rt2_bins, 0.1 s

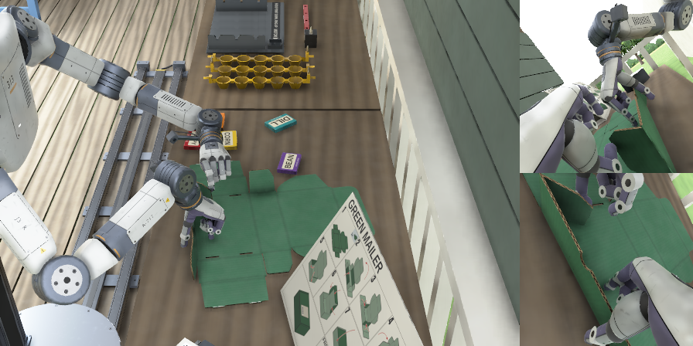R 496 -73 26, -18 -12 -98, 79 57 -22, 45, tips 15 2 126, 14 80 129, 6 44 68, -10 41 60, -21 40 55. L 524 50 67, 7 -70 -71, -6 71 -71, 28, tips 15 -17 107, 16 -77 108, 6 -43 74, -10 -41 66, -21 -39 59. Base. Camera 594 -1327 1135, 3 80 -59, 100 -5 -1

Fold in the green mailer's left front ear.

0 128 128 128 128 128 128 128 128 129 129 129 127 129 128 128 128 128 128 128 128 128 128 123 123 127 128 128 128 181 128 128 128 128 128 128 128 128 128 128 128 128 128 128 128 128 128 128
